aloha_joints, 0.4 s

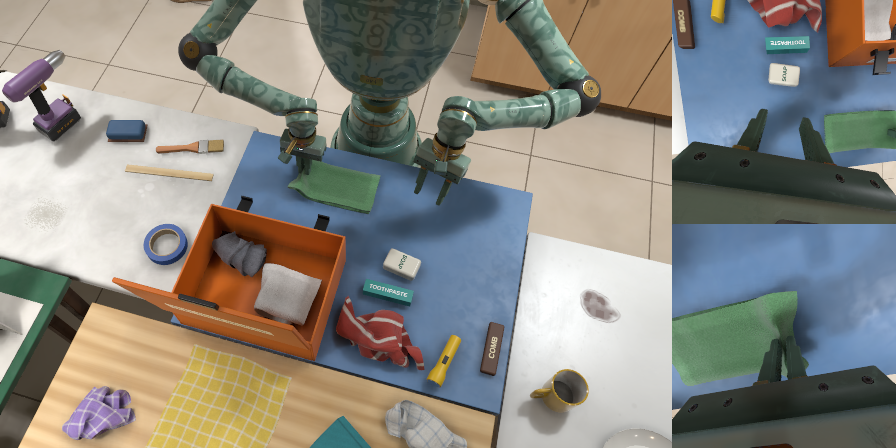R joints 56 37 -94 113 73 -93 112, 343 -134 44, 10 0 -100, -3 -100 0, 9. L joints 51 52 -59 124 82 -101 76, 437 204 199, 36 -12 -93, -31 -95 0, 46. Torso joints 409. Base. Camera 1173 196 1368, -46 -14 -88, -25 97 -2
[0.893, 0.909, -1.034, 2.171, 1.434, -1.757, 1.324, 0.42, 0.982, 0.644, -1.633, 1.972, 1.283, -1.630, 1.948, 0.08, 0.409, 0.000, 0.000, 0.000]

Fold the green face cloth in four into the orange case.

[0.893, 0.908, -1.034, 2.171, 1.433, -1.756, 1.324, 0.42, 1.035, 0.625, -1.623, 2.023, 1.369, -1.711, 2.020, 0.05, 0.409, 0.000, 0.000, 0.000]
